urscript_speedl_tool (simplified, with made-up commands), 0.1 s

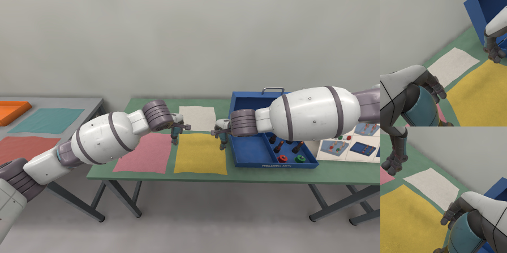R 150 548 464, 1 100 -1, -8 1 100, 55, tips 22 20 153, 30 96 155, 6 96 154. L -63 520 472, 0 100 1, -17 1 -99, 55, tips 21 -20 153, 30 -96 155, 6 -95 154. Base. Head 0 44. Camera 646, 0 69 72, 100 0 0

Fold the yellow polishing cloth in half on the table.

right: speedl(in_tool([-0.008, 0.010, 0.116, 0.00, 0.00, 0.00]), a=5)
right: rq_move(138)
right: set_thumb([0.000, 0.000, 0.000])
right: set_index([0.000, 0.000, 0.000])
right: set_middle([0.000, 0.000, 0.000])
left: speedl(in_tool([0.057, -0.028, 0.163, -0.03, -0.01, -0.03]), a=5)
left: rq_move(137)
left: set_thumb([0.000, 0.000, 0.000])
left: set_index([0.000, 0.000, 0.000])
left: set_middle([0.000, 0.000, 0.000])
set_base([0.000, 0.000, 0.00])
set_head([0.00, 0.00])
